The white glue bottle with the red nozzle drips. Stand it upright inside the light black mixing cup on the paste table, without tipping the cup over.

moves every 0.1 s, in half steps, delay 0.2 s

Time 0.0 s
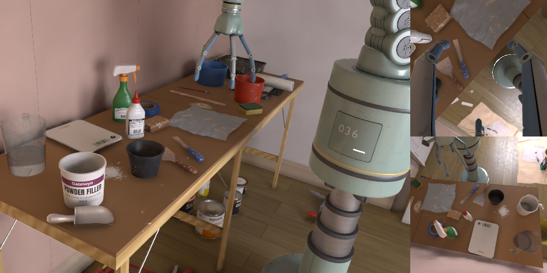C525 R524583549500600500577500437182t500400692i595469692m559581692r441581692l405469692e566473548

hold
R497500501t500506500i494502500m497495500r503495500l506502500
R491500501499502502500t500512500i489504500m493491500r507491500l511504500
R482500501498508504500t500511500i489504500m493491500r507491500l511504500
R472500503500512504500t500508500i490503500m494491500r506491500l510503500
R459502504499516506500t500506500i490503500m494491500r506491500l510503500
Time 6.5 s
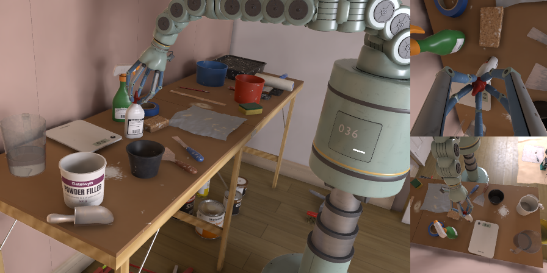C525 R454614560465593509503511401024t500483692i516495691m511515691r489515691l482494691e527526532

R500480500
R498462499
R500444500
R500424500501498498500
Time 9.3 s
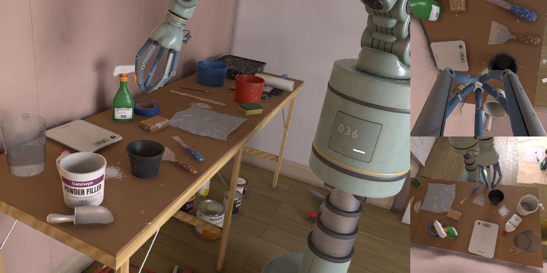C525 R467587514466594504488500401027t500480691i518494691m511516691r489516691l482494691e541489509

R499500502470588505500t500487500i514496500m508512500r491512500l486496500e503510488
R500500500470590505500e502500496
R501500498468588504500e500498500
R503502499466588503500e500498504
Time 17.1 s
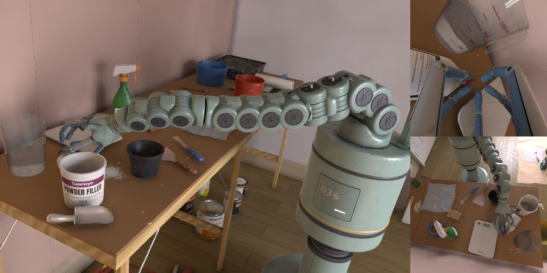C525 R409640512420554526522485596013t500483686i510497684m506509684r494508684l490497684e524593492

Rt500493503i504499502m502503502l494498502e499490497
Rl502500500
R500500500t500498501l504501499
hold
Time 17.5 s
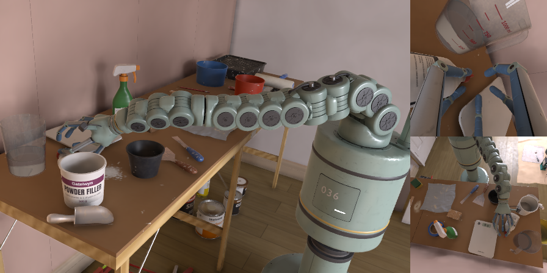C525 R409641512420554526522485596052t500465693i529490692m518525692r482525691l467489693e524592491

Rt500501500
Rt500501499
Rt500502499
Rt500500499i502499500m501502500r499502501l499500500
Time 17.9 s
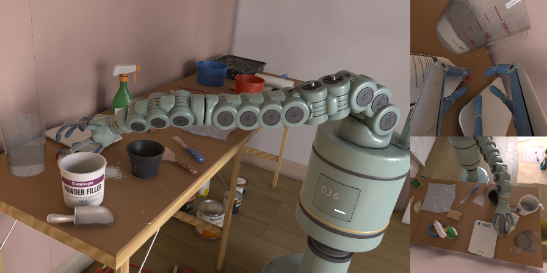C525 R409641512420554526522485596051t500466693i530490692m518525692r482525691l470490692e524592491

R499498502500498500500t500497499i503499500m502503500r498503501l497499500e497486503
R499496502500496500500t500498499i502499500r498502500l498499500e499466502
R498494504497492501500t500494500i505498500m503504500r497505500l495498500e500454511
R498494504496490500500t500494500
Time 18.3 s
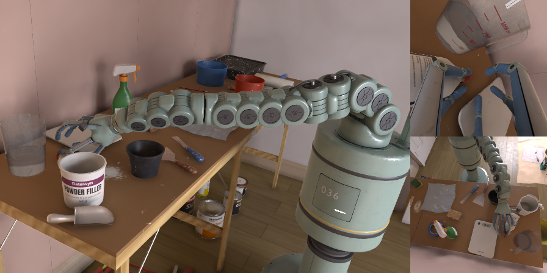C525 R409640512419554524519485597056t500465691i532490692m520527692r480527692l468490692e524588492

R498488506495488502500r498503500
R500492504496488500500t500499500
R498488506496490500500t500502500
R501494503
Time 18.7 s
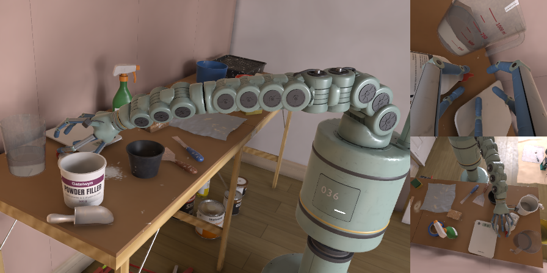C525 R408638512417553517513488598065t500459691i536488692m522530692r478530692l464488692e523580497

R500496500497496501500t500502500
hold
hold
hold
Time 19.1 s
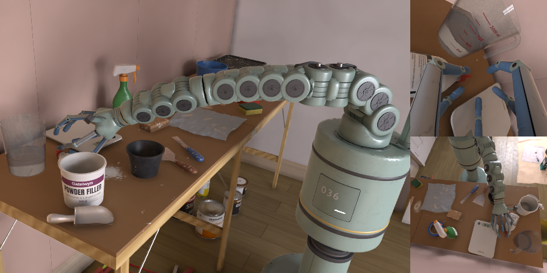C525 R408637512417553514510490599063t500462691i536488692m522530692r478531692l464488692e523577500

R499502502
R498504499
R497506497
R498508495
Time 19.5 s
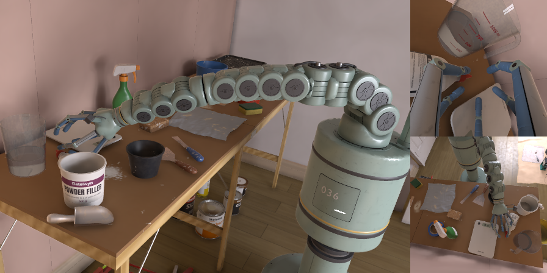C525 R408638512417554514510490599063t500462691i536488692m522530692r478531692l464488692e523577500

R496510494501500498500
R495510491
R494506493
R497504497
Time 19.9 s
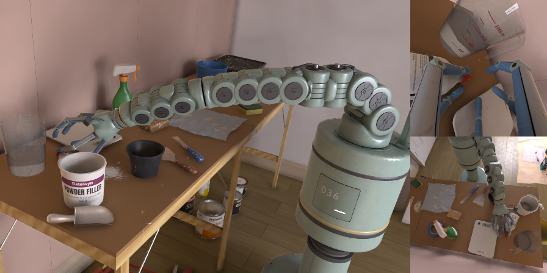C525 R407640511417554514510490599063t500462691i536488692m522530692r478531692l464488692e522580499

R498504499
R499506497
R499504497
R499502497
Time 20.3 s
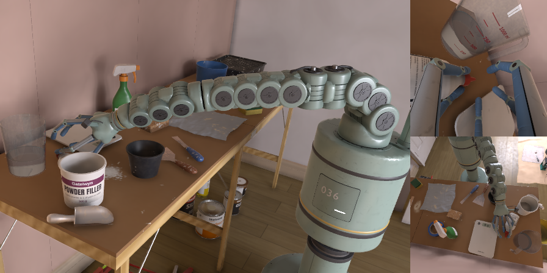C525 R407640510417554514510490599063t500462691i536488692m522530692r478531692l465488692e522582499

hold
R498502499
Rl498499500
hold
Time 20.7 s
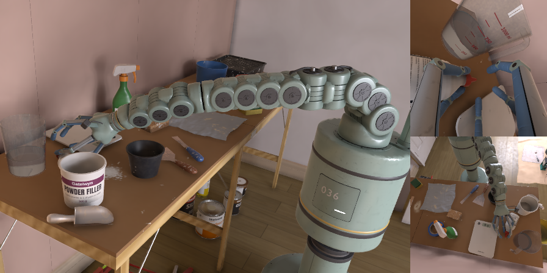C525 R407641510417554514510490599063t500462691i536488692m522530692r478531692l466489691e522583499

Rt500503500i497501500m498497500r502497500l502501500
Rt500505500i495502500m497496500r503496500l503501500
Rt500502500i497501499m498497499r502498499l502501500
Rt500506499i491503498m494492498r505492498l509503498
R500500500t500510497i485505496m491487496r509488496l515505496
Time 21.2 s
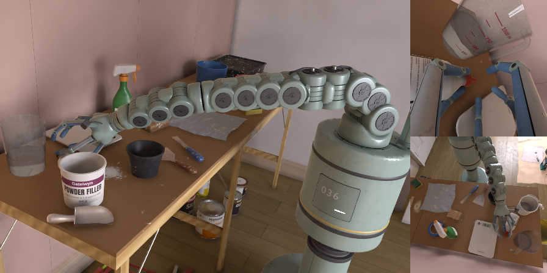C525 R407641510417555514510490599056t500466691i533489692m520527692r480528692l468490691e522583499

Rt500512497i484505496m491487496r509487496l517505496
Ri492503498m496494498r505493498l512504497
Rt500507499i501500501m501501501r500500501l509503498
R501500498t500504499i506498502m503505502r497505502l507502498
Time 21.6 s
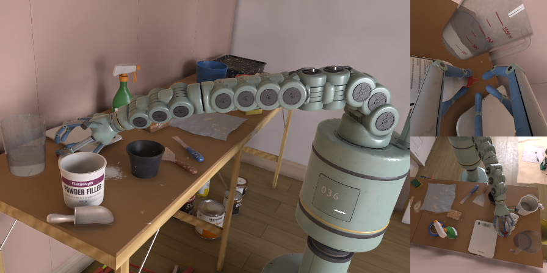C525 R407641510417554514510490599032t500469691i517495687m510514687r489515687l472491691e522583499

Rt500503500i507498502m504505502r496506502l505502499
Rt500502500i506498502m503505502r496505502l504501500
Ri505498501m504505501r497505501l501500499
Rt500502499i504499501m503504501r497504501l501500499
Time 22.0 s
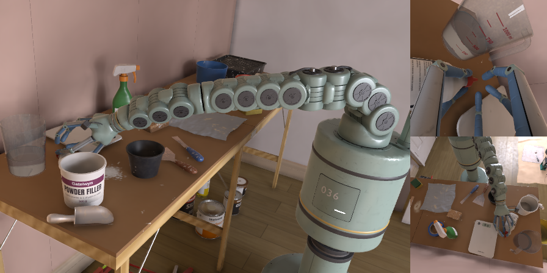C525 R407641510417554514510490599040t500468691i523493690m514519690r486519689l472491691e522583499

Rt500501499i503499500m502503500
Rm502502501l501500500
Rt500501500i502499500
R502498501r499501500
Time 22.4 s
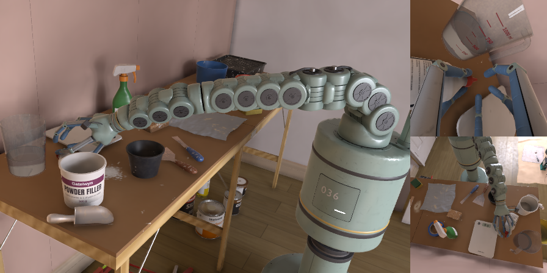C525 R407641510417554514510490599049t500467691i528491691m517524691r483524691l470490691e522583499

R501496503l501500500
R505492504
R508488508
R509484508502500501500
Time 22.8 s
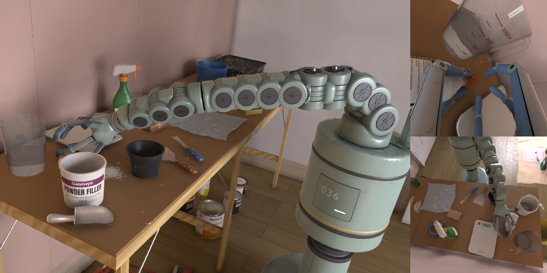C525 R407641510417554514510490599050t500467691i529491691m518525691r482525691l469490692e522581499

R512480507
R519476510
R522474509t500499500i502499501m501502500r499502501l499500500
R523474508
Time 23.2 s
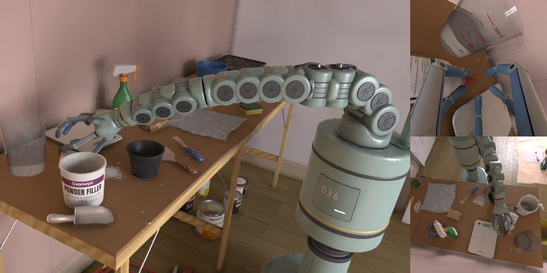C525 R409637512417554514509489599050t500468691i529491691m518525691r482525691l470490691e524574499

R524478506
R520478504
R518488503
R513492501
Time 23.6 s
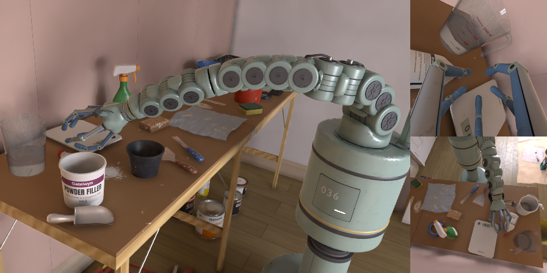C525 R414631514416553514509489599053t500467691i531490692m519526692r481526692l469490691e528566499

R506494501
R502496501498500499500
hold
R499498502500500500500
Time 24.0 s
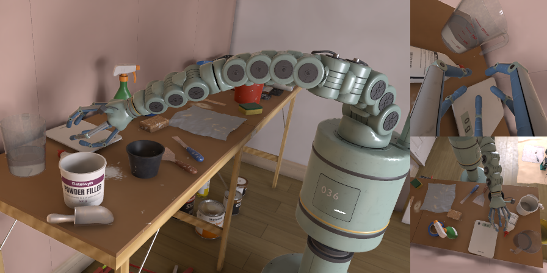C525 R417629514417554514509489599053t500467691i531490692m519526692r481526692l469490691e529564499

hold
R500500500
hold
R498502499t500497500i503499500m502503500r498503500l497499500
R496504500
